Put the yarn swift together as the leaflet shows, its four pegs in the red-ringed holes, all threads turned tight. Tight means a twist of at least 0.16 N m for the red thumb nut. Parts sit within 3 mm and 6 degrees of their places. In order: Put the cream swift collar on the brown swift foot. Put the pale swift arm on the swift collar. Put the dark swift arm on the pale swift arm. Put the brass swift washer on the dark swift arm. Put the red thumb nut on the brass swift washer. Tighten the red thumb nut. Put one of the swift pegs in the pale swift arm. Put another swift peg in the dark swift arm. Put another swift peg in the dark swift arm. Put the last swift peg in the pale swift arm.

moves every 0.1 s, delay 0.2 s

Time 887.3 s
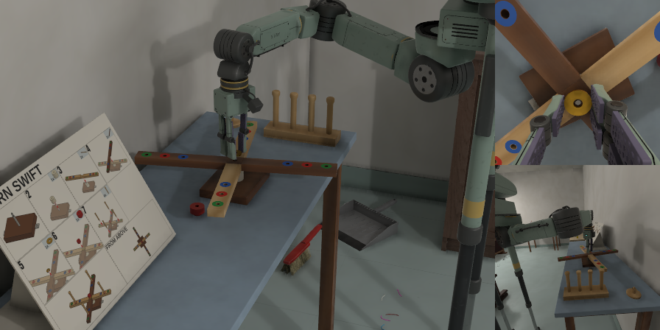C526 R487702679500600500425500434029e544645749

R501506500
R500505500
R500503500
hold
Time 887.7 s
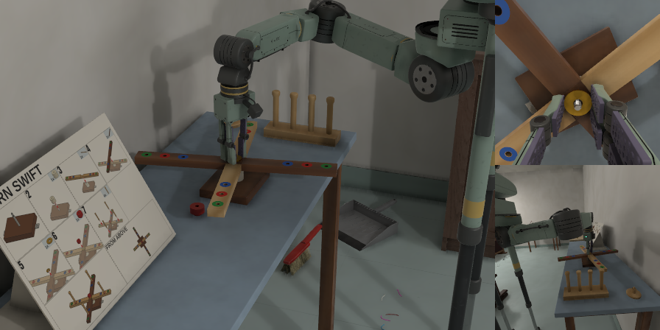C526 R487704679500600500425500434029e543646749

hold
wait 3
R500500500500500500517
hold
hold
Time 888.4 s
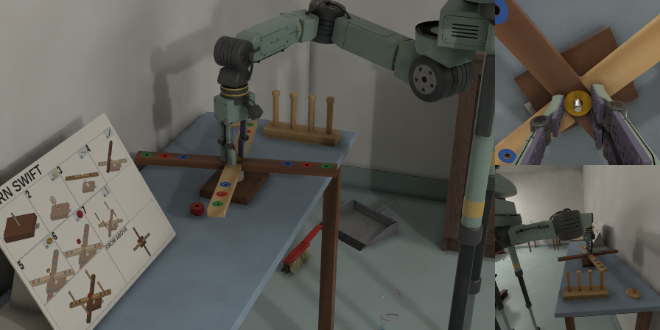C526 R487705679500600500425500434030e543646749

hold
hold
hold
R500495500
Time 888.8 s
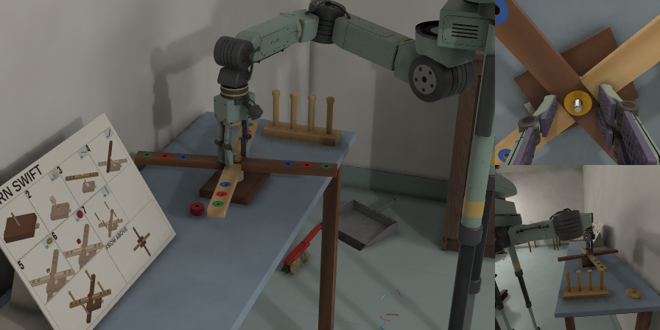C526 R487705679500600500425500434046e543646749

R499486500500499500500
R494479492500495500505
R487475478500490500500
R479478467500485500500
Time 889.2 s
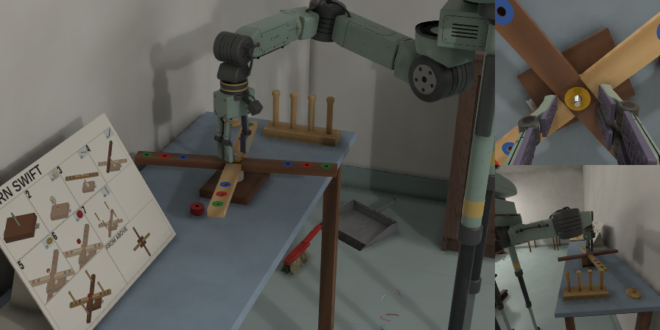C526 R486700678500600500427500432047e543644748

R476488462500483500500
R475497459500482500500
R475505459500482500500
R476515461500483500500
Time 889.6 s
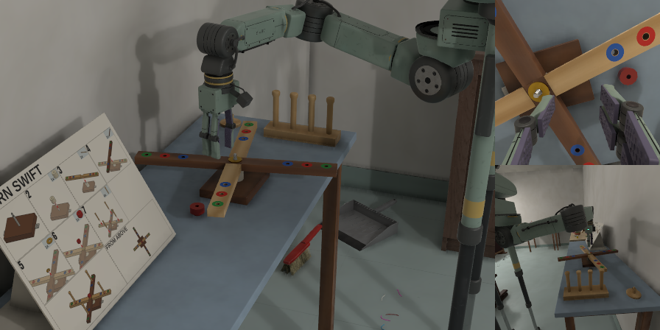C526 R476694662500600500445500416051e531641733

R479528466500485501500
R484537475500487501500
R490540485499491501500
R495535494499495501500
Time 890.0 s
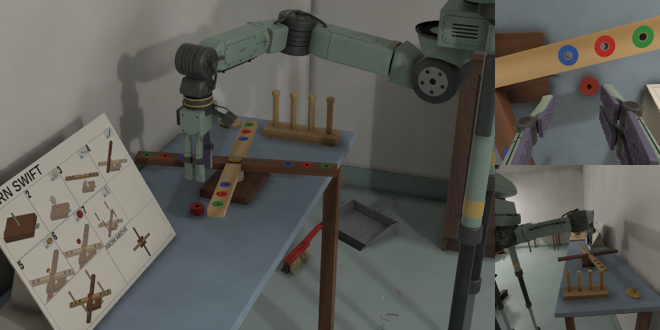C526 R468702649501600501464501407051e523645721

R498525498
R500513499500499501500
R501506500
hold
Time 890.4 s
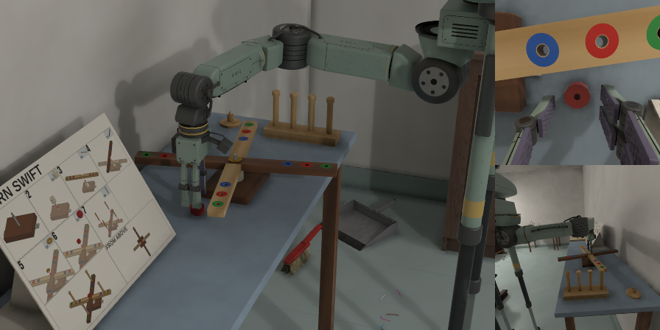C526 R466715646500600500470500404051e521653718

hold
hold
R500507500
R500514500
R500516500
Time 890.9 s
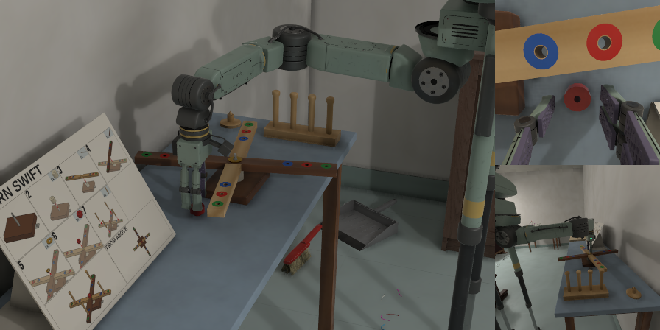C526 R466715646500600500471500404051e521653718

R500512500
hold
R500502500
hold
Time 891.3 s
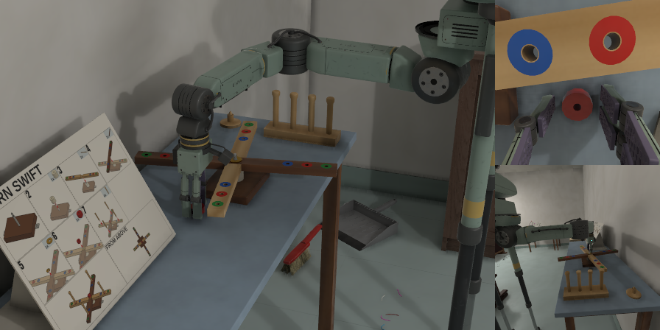C526 R466721646500600500471500404051e521656718

hold
R500500500500500500460
R500500500500500500460
R500500500500500500460
R500500500500500500460
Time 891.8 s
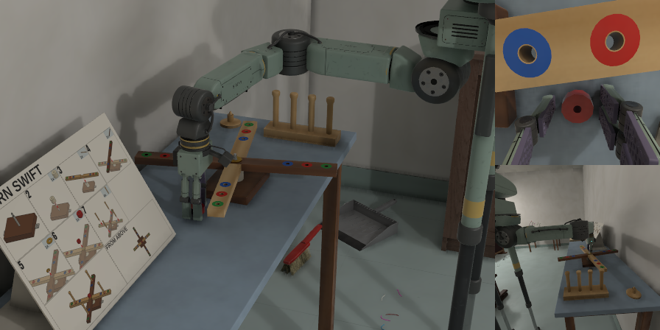C526 R466722646500600500471500404045e520656718

R500500500500500500463
hold
hold
hold
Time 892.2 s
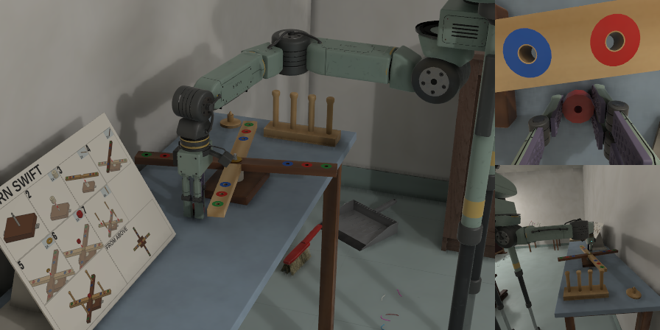C526 R466722646500600500471500404031e520656718

R500494500
R500484500500499500500
R501469502500497500500
R502456505500494500500
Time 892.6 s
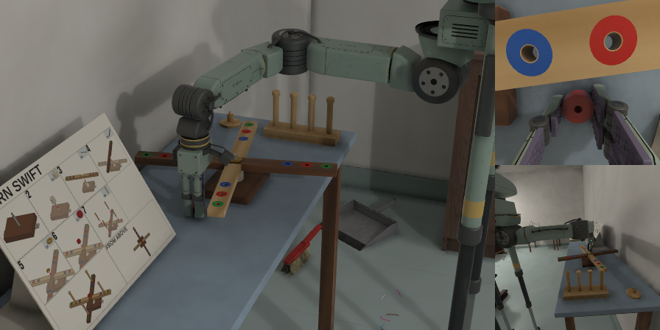C526 R466720646500600500471500404031e521656718

R505450510500490500500
R510451519500486499500
R514460527500483499500
R516474532500482499500
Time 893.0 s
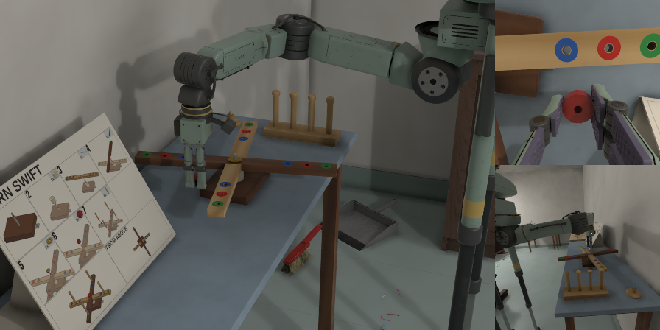C526 R468699650500600500485500401031e523645722

R518488534500481499500e517502530
R518496535501481500500e519505531
R518502535501481500500
R517505534500481499500
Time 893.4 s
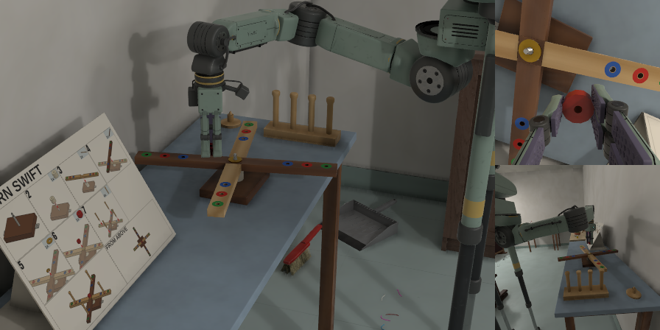C526 R476691665499600500513500401031e532643735

R514507528500484499500
R509510518500490499500
R505509508
R501505502500499500500
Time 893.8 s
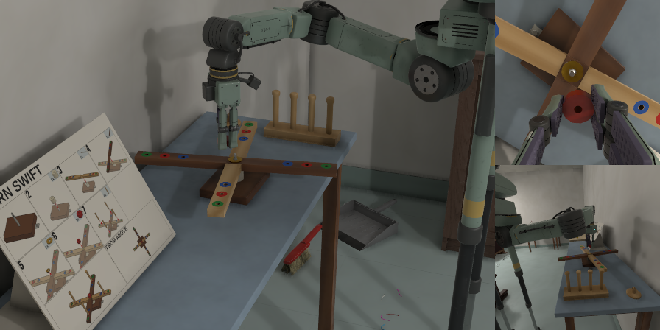C526 R482693676500600500534500406031e538645744

R500501500
hold
hold
R505502503
R511504505
